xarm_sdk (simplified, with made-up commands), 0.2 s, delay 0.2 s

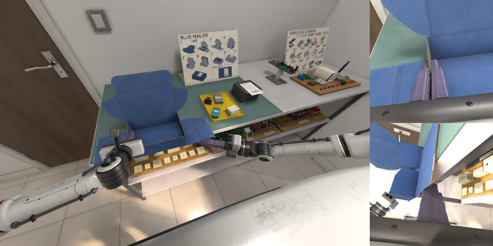R 424 -187 835, 56 81 -17, 0 -20 -98, 0. L 530 112 876, 87 -1 -50, -2 -100 0, 3. Base. Head -17 49. Camera 145 -23 1325, 63 -20 -75, -30 -95 0
right.set_servo_cartesian([424.1, -186.6, 834.7, -99.9, -6.3, -33.4])
right.set_gripper_position(0)
left.set_servo_cartesian([529.9, 112.1, 876.3, 179.9, -60.0, -0.9])
left.set_gripper_position(17)
base.move(0.0, 0.0, 0.0)
head.move(-17.3, 48.7)

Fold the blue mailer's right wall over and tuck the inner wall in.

right.set_servo_cartesian([423.4, -186.4, 837.5, -100.1, -6.5, -33.1])
right.set_gripper_position(2)
left.set_servo_cartesian([529.7, 111.7, 876.6, 179.7, -60.0, -0.7])
left.set_gripper_position(0)
head.move(-17.2, 48.7)
